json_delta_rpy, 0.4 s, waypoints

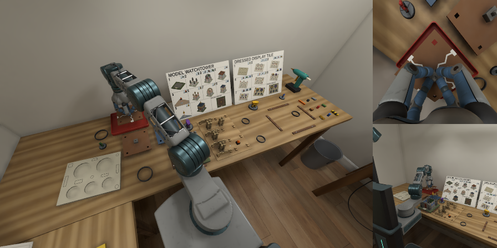R 725 153 87, 0 0 -100, 12 99 0, 16, tips 0 -18 156, 17 0 157, 0 17 157, -18 0 156. Base. Camera 9 128 705, 57 -30 -76, -46 -89 0

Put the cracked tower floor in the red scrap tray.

{"arm": {"position": {"x": -3.0, "y": 2.6, "z": -41.9}, "grip": 0.01, "thumb": {"thumb_x": 0.0, "thumb_y": 11.2, "thumb_z": -6.0}, "index": {"index_x": -20.0, "index_y": 2.0, "index_z": -11.0}, "middle": {"middle_x": 1.0, "middle_y": -21.0, "middle_z": -12.0}, "ring": {"ring_x": 19.0, "ring_y": 2.0, "ring_z": -11.0}}, "base": {"forward": 0.2, "left": 0.0, "turn_left": 0.0}}
